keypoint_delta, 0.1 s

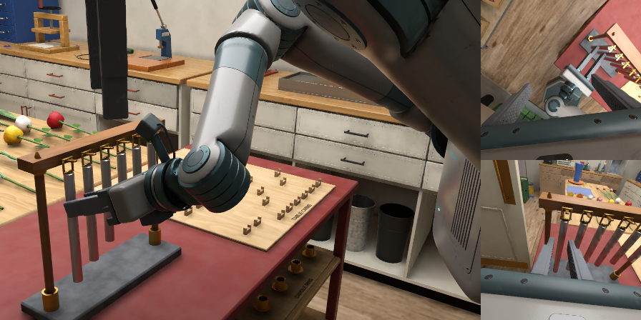R -224 341 696, -78 40 47, 51 0 86, 28. L -144 133 561, 0 100 1, -35 0 94, 128. Base. Camera 550, 2 35 94, 100 -5 0

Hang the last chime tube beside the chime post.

R531500482500500500500500500 L500500500500500500500500500 B500500500
